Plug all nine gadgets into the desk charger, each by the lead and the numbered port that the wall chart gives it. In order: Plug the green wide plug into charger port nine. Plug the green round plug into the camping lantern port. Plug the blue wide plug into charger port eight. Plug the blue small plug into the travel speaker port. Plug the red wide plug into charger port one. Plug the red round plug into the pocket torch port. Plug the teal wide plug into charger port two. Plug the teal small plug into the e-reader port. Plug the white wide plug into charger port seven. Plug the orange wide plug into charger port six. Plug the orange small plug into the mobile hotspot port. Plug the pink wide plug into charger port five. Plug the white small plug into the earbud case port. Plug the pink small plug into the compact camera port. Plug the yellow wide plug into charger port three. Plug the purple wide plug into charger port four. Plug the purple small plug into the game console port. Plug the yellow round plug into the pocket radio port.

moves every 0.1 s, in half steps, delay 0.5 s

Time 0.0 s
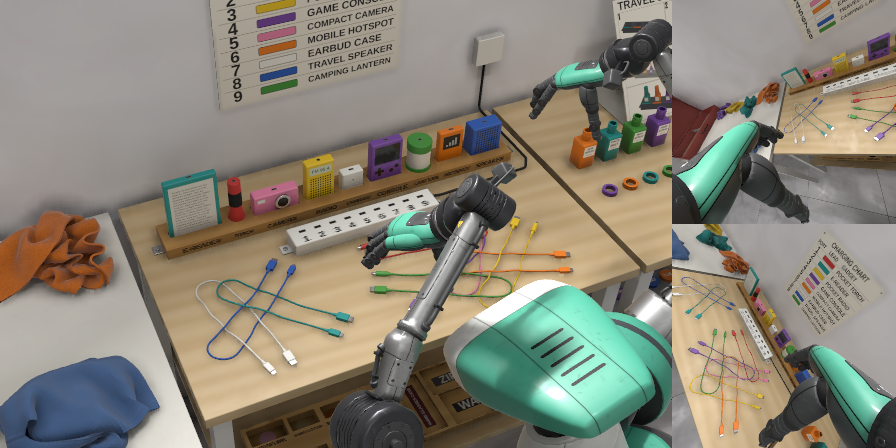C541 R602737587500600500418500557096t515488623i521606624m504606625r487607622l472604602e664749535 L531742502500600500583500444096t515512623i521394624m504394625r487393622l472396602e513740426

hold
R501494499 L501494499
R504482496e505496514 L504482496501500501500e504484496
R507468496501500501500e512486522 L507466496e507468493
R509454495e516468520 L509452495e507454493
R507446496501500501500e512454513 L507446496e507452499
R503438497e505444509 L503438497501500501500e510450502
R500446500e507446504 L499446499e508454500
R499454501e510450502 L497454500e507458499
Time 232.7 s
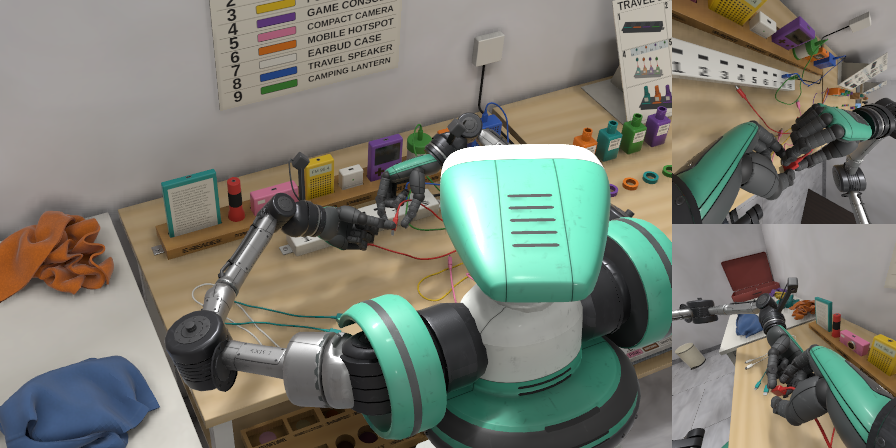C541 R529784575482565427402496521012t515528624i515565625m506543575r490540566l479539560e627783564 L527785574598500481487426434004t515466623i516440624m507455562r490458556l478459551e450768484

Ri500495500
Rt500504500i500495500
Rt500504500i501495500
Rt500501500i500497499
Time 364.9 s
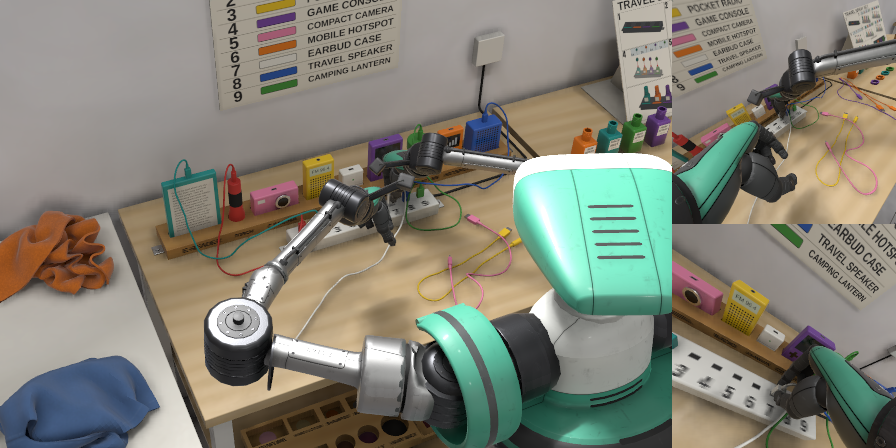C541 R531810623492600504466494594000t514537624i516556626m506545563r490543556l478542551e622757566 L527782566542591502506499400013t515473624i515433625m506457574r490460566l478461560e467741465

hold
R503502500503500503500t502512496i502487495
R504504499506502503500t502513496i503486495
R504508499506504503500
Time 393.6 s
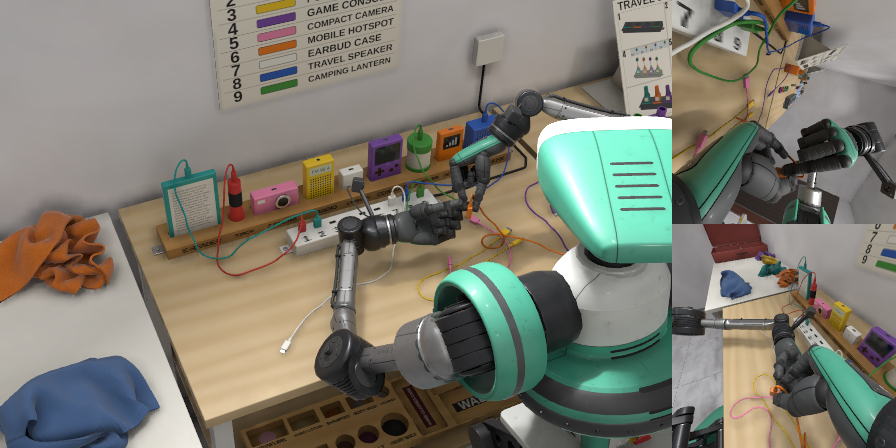C541 R565786588497579439404515524000t514534626i516552626m507545563r490543556l478542551e669756588 L563787591577440477439441447014t515474624i515433625m507456573r490459566l478460558e507799502

R471504516514520492500 L422528510512500519500
R461506523520528489500 L413508515520500528500
R452508528524534488500 L410486518528500539500e466440534
R445508529529538487500 L411468522532500546500e462430533
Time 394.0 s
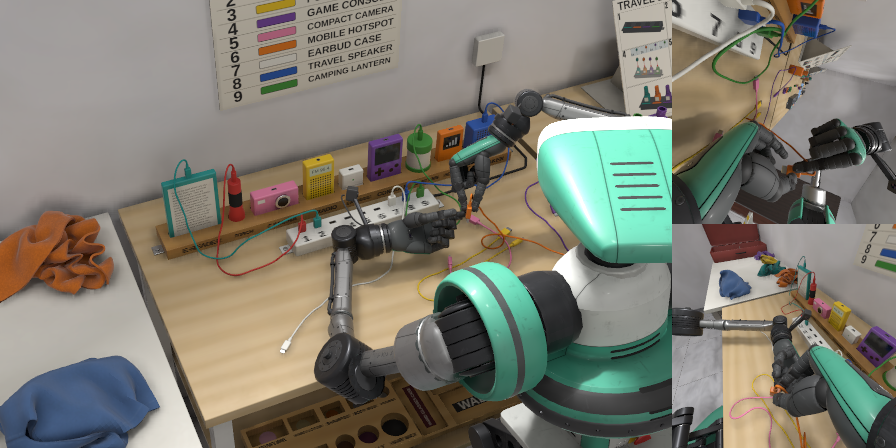C541 R564786588496579439404515525000t514534626i516553626m507545563r490543556l478542551e669756588 L559792589577441477439441447012t515472624i515433625m507456574r490459566l479460559e507799500

R444508530530540486500 L413458524534500551500
R442510532530540486500 L414458522535500549500
R442510532530540486500e428462502 L417458522535500549500
R441512530530540486500e418462497 L423458525535500549500
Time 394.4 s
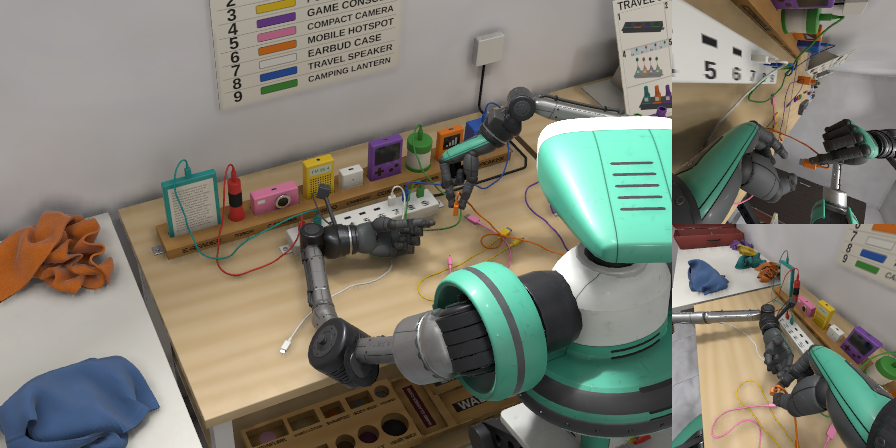C541 R558787592493586449410517541000t514534626i516553626m507545563r490543556l478542551e666753589 L543798590585456471448439441013t515473624i515433625m507456574r490459566l479461560e505795504

R441510530530540486500 L434456529535500552500
R442512532530538486500 L449458534535498552500
R446512536527534488500 L466458540536498551500
R452516539522528491500 L480458546535500549500
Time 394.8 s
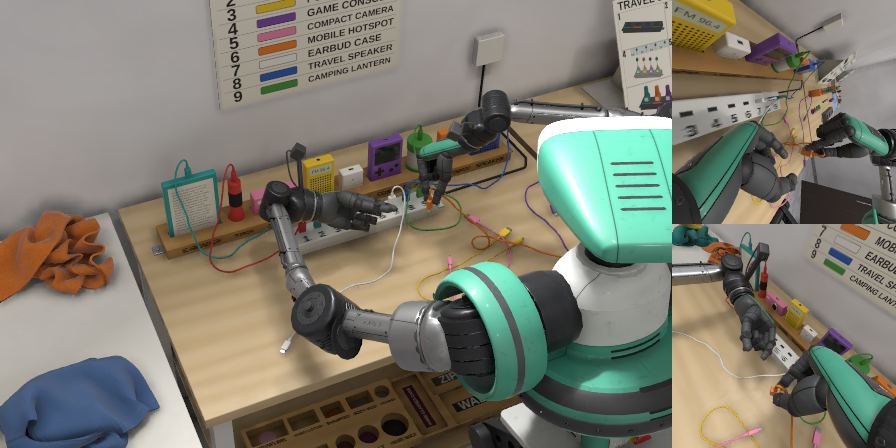C541 R546790599491595469426515566000t514534626i516553626m507545563r490543556l478542551e656746591 L526792595594495466470441425013t515473624i515433625m507456574r490459566l479461560e498781511

R459520547516520494500 L488458549534500551500
R469524548510512496500 L492460551534500551500
R477528546 L494460549536500551500
R485530536501502499500 L495462548534500548500e494474497
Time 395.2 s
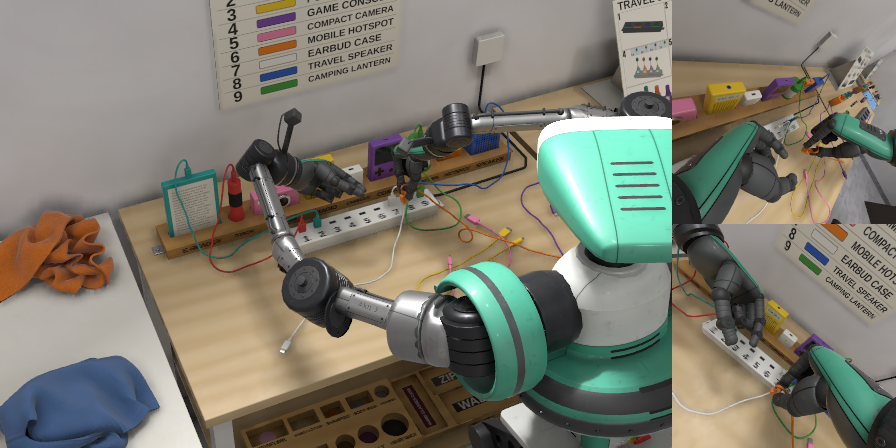C541 R535793606496599490447506585000t514534626i516553626m507545563r490543556l478542551e638740589 L513785601588536470490454412013t515473624i515433625m507456574r490459566l479461560e494768514

R491530525 L497466541531498542500
R495526513 L496474534524498535500
R497518506e497502497 L498482524519500526500
R500512500 L499488514512500516500
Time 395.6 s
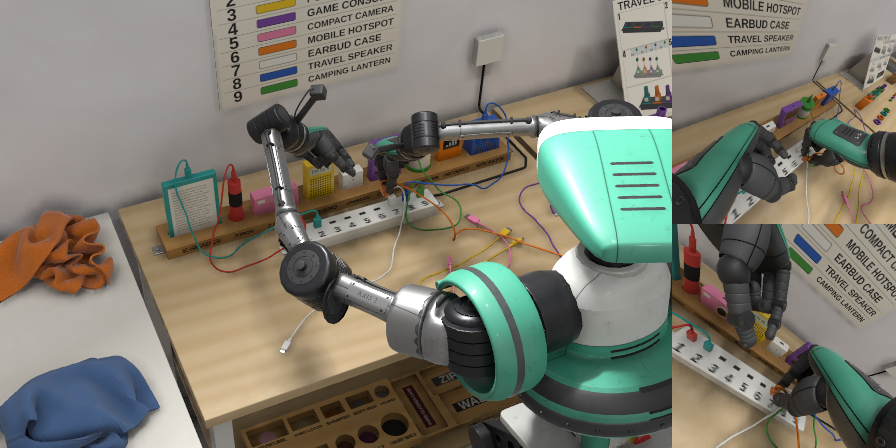C541 R527797616499600499458500591000t514534626i516553626m507545563r490543556l478542551e624741585 L510778612569570483502475403013t515473624i515433625m507456574r490459566l479461560e494761516

L500494506
hold
hold
hold
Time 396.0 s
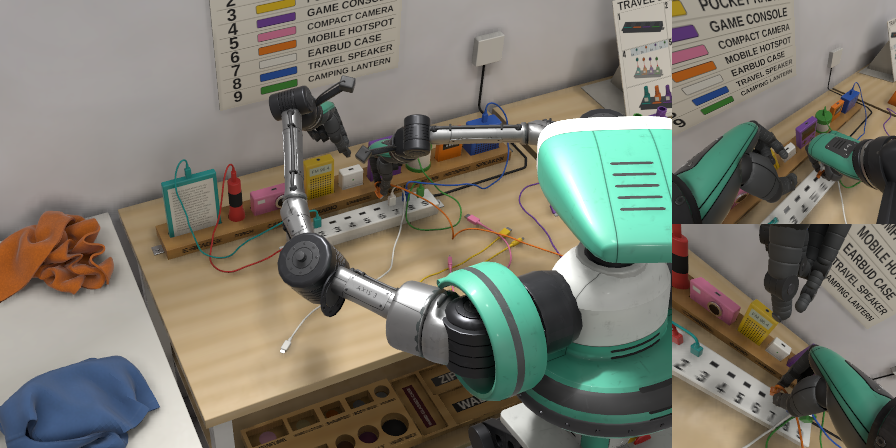C541 R525803621500600499459500591000t514534626i516553626m507545563r490543556l478542551e620745583 L508773621546589499507496400013t515473624i515433625m507456574r490459566l479461560e493757516

hold
hold
L500498497
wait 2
L500500500
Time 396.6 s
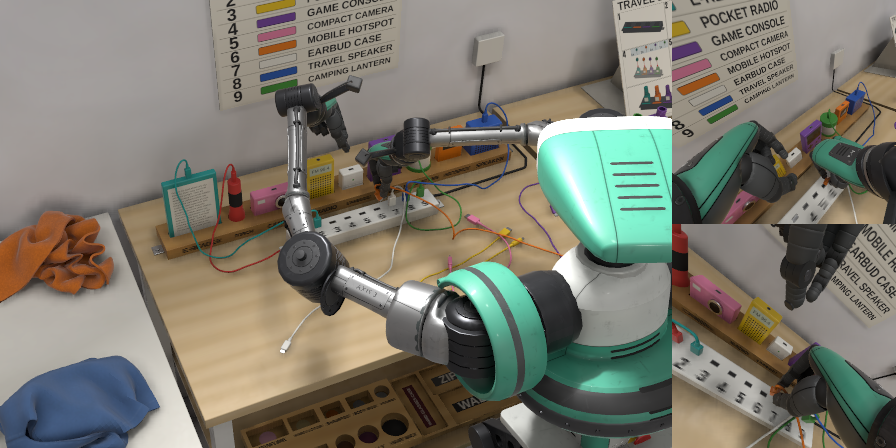C541 R525804621499600500459500591000t514534626i516553626m507545563r490543556l478542551e619745583 L508772622542591503507500400013t515473624i515433625m507456574r490459566l479461560e493756516

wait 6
R497504500506502503500
R494512500508502506500
R496516498507500504500
R496514498
R499510499
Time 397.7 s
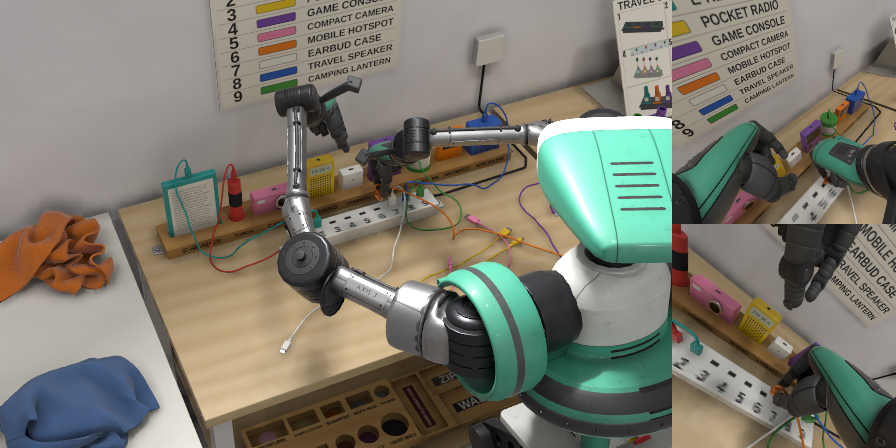C541 R525804621499600500459500591000t514534626i516553626m507545563r490543556l478542551e619745583 L507772622542591503507500400013t515473624i515433625m507456574r490459566l479461560e492756516

R500508500
R500504500
R500502500
hold
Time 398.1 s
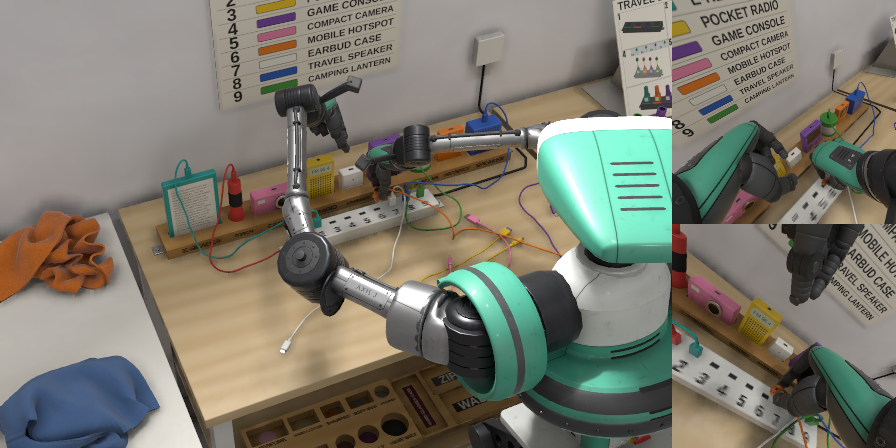C541 R524806621497600503459496591000t514534626i516553626m507545563r490543556l478542551e620746583 L507772622542591503507500400013t515473624i515433625m507456574r490459566l479461560e492756516

hold
hold
hold
hold
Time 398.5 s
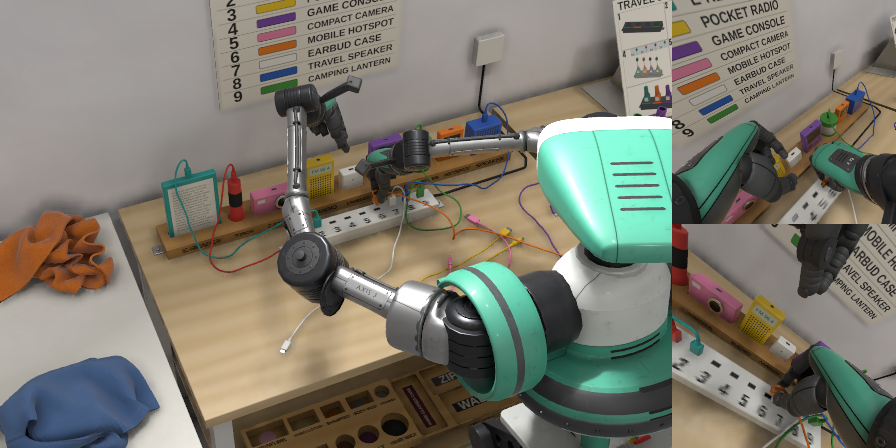C541 R524808621497600504459495591000t514534626i516553626m507545563r490543556l478542551e619747583 L507772622542591503507500400013t515473624i515433625m507456574r490459566l479461560e492756516

R501502499497502500500
R503506500496502498500t502519494i503483494
R501508499496504498500i503482493
R500506500t503520493
